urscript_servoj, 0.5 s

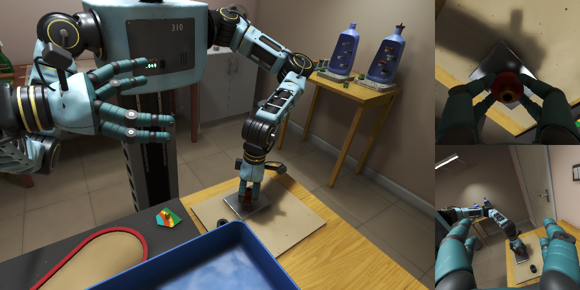R joints 19 27 15 113 113 -90 68, 431 -173 1221, 12 99 -7, 92 -13 -37, 112, tips 19 -66 131, 19 66 131, -19 66 131, -19 -66 131. L joints 64 36 -93 102 65 -77 -157, 414 105 849, 0 0 -100, 68 -73 0, 32, tips 19 24 130, 19 -25 130, -19 -25 130, -19 24 131. Torso joints 765. Base. Camera 786 -304 1381, -66 50 -55, 58 81 5
servoj([0.3341, 0.4726, 0.2588, 1.9772, 1.9712, -1.5704, 1.1876]) # right
rq_move(0) # right
set_thumb([0.019, -0.066, 0.131]) # right
set_index([0.019, 0.066, 0.131]) # right
set_middle([-0.019, 0.066, 0.131]) # right
set_ring([-0.019, -0.066, 0.131]) # right
servoj([1.1229, 0.6203, -1.6227, 1.7785, 1.1399, -1.3467, -2.7447]) # left
rq_move(181) # left
set_thumb([0.019, 0.024, 0.130]) # left
set_index([0.019, -0.025, 0.130]) # left
set_middle([-0.019, -0.025, 0.130]) # left
set_ring([-0.019, 0.024, 0.131]) # left
set_torso([0.765])
set_base([0.000, 0.000, 0.0000])

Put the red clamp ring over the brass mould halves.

servoj([1.1411, 0.6192, -1.6425, 1.7784, 1.1526, -1.3370, -2.9473]) # left
rq_move(163) # left
set_thumb([0.019, 0.029, 0.130]) # left
set_index([0.019, -0.030, 0.131]) # left
set_middle([-0.019, -0.029, 0.131]) # left
set_ring([-0.019, 0.029, 0.131]) # left
set_base([0.000, 0.000, 0.0002])
